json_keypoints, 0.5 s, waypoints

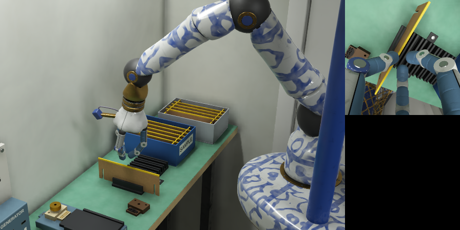R 454 315 116, 16 6 -98, 37 -93 0, 13, tips 0 -15 147, 13 7 147, -12 7 147. Base. Camera -520 1029 808, 67 -61 -43, -67 -74 2
{"arm": {"points": [434.0, 307.2, 234.0, 447.6, 330.0, 115.8, 459.7, 299.3, 115.9], "thumb": [0.0, -14.7, 146.7], "index": [12.8, 7.2, 146.5], "middle": [-12.3, 7.1, 146.8]}, "base": [0.0, 0.0, 0.000]}

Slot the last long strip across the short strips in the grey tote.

{"arm": {"points": [427.6, 304.0, 208.5, 441.4, 326.7, 90.3, 453.3, 295.8, 90.4], "thumb": [0.0, -14.9, 146.8], "index": [12.5, 7.9, 147.1], "middle": [-12.6, 7.2, 147.0]}, "base": [0.1, 0.1, 0.000]}
